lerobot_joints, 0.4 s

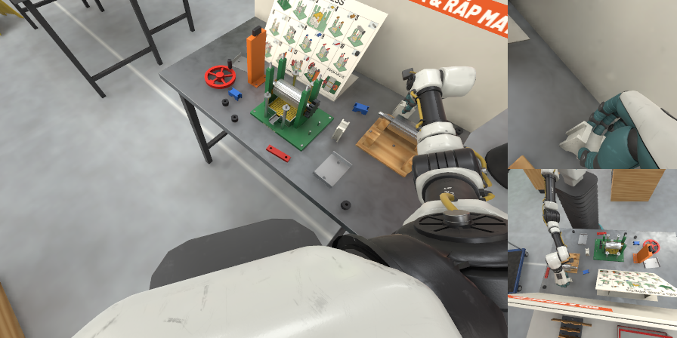R joints 30 48 51 30 -54 18, 470 -700 52, 0 0 -100, 74 -67 0, 23, tips 16 29 124, 21 67 125, 4 67 125, -13 65 122, -27 66 109. Torso joints 356. Base. Camera 69 -23 638, 44 -12 -89, -25 -97 0
{"j1.pos": 29.8, "j2.pos": 47.5, "j3.pos": 51.2, "j4.pos": 29.7, "j5.pos": -53.8, "j6.pos": 18.0, "grip.pos": 24, "thumb_x.pos": 15.5, "thumb_y.pos": 28.8, "thumb_z.pos": 124.2, "index_x.pos": 20.9, "index_y.pos": 66.8, "index_z.pos": 125.3, "middle_x.pos": 4.3, "middle_y.pos": 66.8, "middle_z.pos": 125.2, "ring_x.pos": -12.7, "ring_y.pos": 65.1, "ring_z.pos": 121.7, "little_x.pos": -27.4, "little_y.pos": 65.8, "little_z.pos": 109.1, "t1.pos": 356.2, "forward.pos": 0.0, "left.pos": 0.0, "turn_left.pos": 0.0}

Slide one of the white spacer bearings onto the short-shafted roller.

{"j1.pos": 28.6, "j2.pos": 49.2, "j3.pos": 55.2, "j4.pos": 30.6, "j5.pos": -56.7, "j6.pos": 19.6, "grip.pos": 6, "thumb_x.pos": 16.5, "thumb_y.pos": 50.8, "thumb_z.pos": 116.2, "index_x.pos": 20.2, "index_y.pos": 52.9, "index_z.pos": 120.9, "middle_x.pos": 4.2, "middle_y.pos": 59.5, "middle_z.pos": 123.0, "ring_x.pos": -11.8, "ring_y.pos": 61.2, "ring_z.pos": 120.8, "little_x.pos": -27.4, "little_y.pos": 64.6, "little_z.pos": 109.1, "t1.pos": 356.2, "forward.pos": 0.0, "left.pos": 0.0, "turn_left.pos": 0.0}
